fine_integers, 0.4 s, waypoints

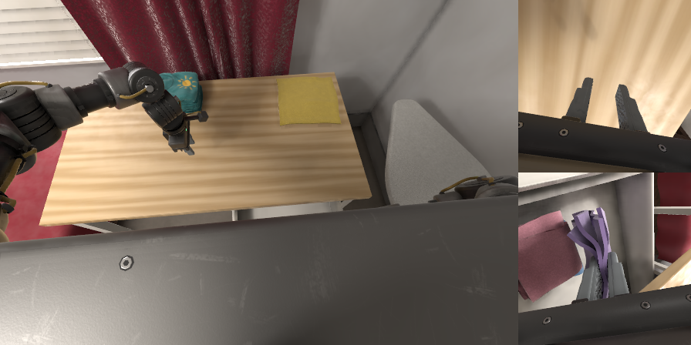R 193 -103 846, 7 57 -82, 0 82 57, 10. L 523 190 941, 3 -7 -100, -100 0 -3, 32. Base. Camera 109 -6 1615, 40 -4 -91, -9 -100 0
19334,-10262,84590,270,29320,9255,978,52287,19024,94120,22036,-22008,1099,3153,0,0,0

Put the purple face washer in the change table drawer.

19341,-16689,80584,209,29066,10009,529,52289,19029,94118,22036,-22008,1099,3153,11,-4,0
